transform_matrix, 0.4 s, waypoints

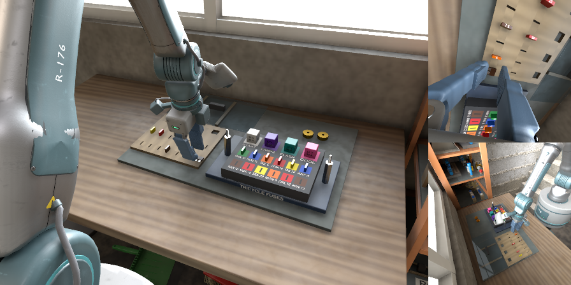R 536 97 50, 20 2 -98, 98 3 20, 23. Base. Camera -29 -254 559, 71 37 -60, 44 -90 -4
matrix: -0.038 0.979 0.199 0.536 0.999 0.034 0.022 0.097 0.015 0.199 -0.980 0.050; gripper: 0.023
base: 0.000 0.000 0.000

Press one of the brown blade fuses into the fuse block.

matrix: -0.030 0.979 0.203 0.536 0.999 0.025 0.024 0.096 0.018 0.204 -0.979 0.055
